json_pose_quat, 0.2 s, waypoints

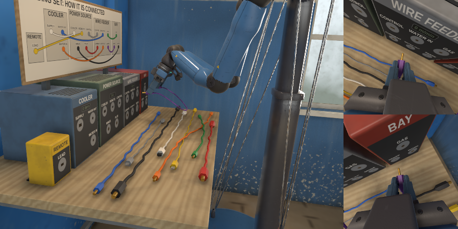R 527 -226 174, 47 -14 -87, -28 -96 0, 16. L 526 -39 173, 48 15 -86, 28 -96 -1, 16. Base. Camera 176 1299 427, 17 -95 -26, -98 -18 5
{"right": {"position": [0.527, -0.226, 0.174], "rotation": [0.036, 0.957, -0.136, 0.253], "gripper": 0.016}, "left": {"position": [0.526, -0.039, 0.173], "rotation": [0.042, -0.955, -0.138, -0.259], "gripper": 0.016}, "base": [0.000, 0.000, 0.000]}

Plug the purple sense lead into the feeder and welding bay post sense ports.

{"right": {"position": [0.525, -0.229, 0.160], "rotation": [0.016, 0.965, -0.063, 0.255], "gripper": 0.000}, "left": {"position": [0.524, -0.089, 0.159], "rotation": [0.018, -0.964, -0.063, -0.256], "gripper": 0.000}}
